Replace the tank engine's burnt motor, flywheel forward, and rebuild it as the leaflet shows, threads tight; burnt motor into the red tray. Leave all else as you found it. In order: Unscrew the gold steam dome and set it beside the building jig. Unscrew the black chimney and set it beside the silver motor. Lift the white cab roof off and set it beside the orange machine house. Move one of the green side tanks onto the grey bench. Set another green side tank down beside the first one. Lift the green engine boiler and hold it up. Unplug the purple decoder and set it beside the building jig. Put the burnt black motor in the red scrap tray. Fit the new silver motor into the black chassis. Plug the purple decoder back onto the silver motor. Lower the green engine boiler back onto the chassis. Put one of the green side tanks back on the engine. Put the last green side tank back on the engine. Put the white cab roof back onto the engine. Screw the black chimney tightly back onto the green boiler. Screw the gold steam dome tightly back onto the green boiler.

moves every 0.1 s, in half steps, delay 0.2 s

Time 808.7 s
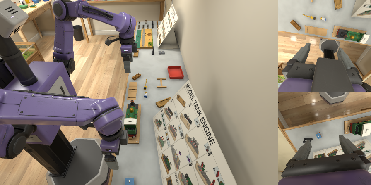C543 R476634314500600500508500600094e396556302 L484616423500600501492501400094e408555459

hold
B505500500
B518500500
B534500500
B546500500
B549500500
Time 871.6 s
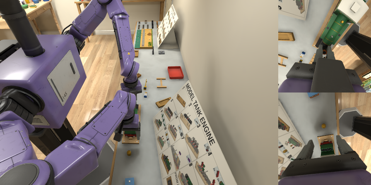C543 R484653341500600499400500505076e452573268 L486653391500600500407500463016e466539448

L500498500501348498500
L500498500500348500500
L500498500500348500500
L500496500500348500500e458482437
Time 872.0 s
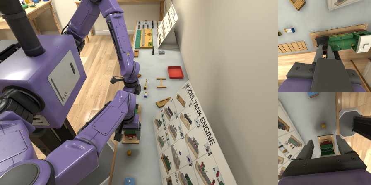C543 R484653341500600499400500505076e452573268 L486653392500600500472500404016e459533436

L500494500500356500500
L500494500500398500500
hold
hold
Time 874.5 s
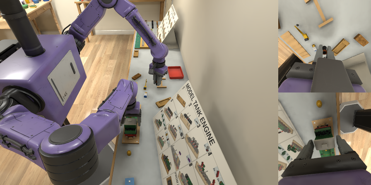C543 R485657361500600499400500505076e465572285 L524656432499600500575500433016e467541448

L501570498
L499544497e519530499
L499522497
hold
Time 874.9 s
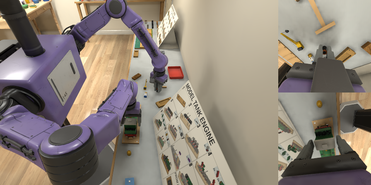C543 R485657361500600499400500505076e465572285 L525673433500600500575500433016e475552446

hold
hold
R498500499502502501500
Re498508492
hold
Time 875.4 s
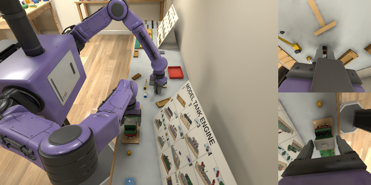C543 R485657361500600500400500505076e465572285 L524674432500600500575500433016e475553447

R498500499
hold
hold
R500500500500500500460 L500500500500500500517
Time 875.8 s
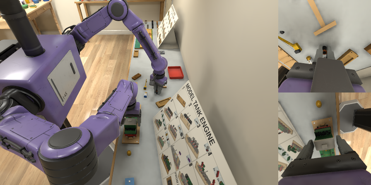C543 R484657361500600500400500506076e465573284 L524674432500600500575500433016e475553447

R500500500500500500460
R500500500500500500460
R500500500500500500490
R500498500500500500490 L500496500
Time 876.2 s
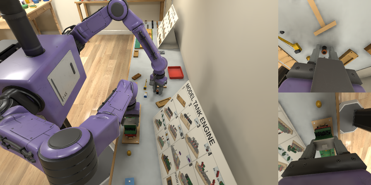C543 R484657361499600500400499506058e465573284 L525674432500600500575500433033e475553447

R500486500500500500490 L500478500
R500468500 L500454500
R498438499 L500432500
R499414497e481458489 L497420501
R501400489e473454482 L497422501
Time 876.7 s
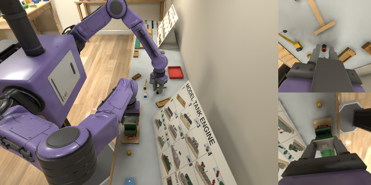C543 R485654361499600500400499506058e464572284 L525670432500600500575500433033e474551447

R507404476e468460475 L498434499
R514434443e460480454 L500458500
R523470412e451504433
R529502388e444526420
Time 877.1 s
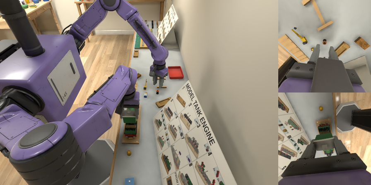C543 R485638358500600501400500506058e460564281 L524657432500600500575500433033e468543448

R531522377e442536421 L501498498
R530534374e440542427
R530538379e441542434
R527550389e449544448
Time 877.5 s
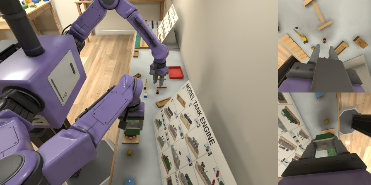C543 R490638340499600501400499506058e451567269 L525656432500600500575500433033e467541449

R523562403e460544461
R518582432e479542476
R510596462e495544488
R503600486
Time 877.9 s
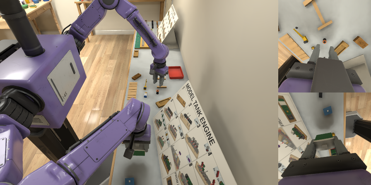C543 R494646322499600501400499505058e442574259 L524656432500600500575500433033e467541449

R500594496
R499576502
R499556502
R499532502
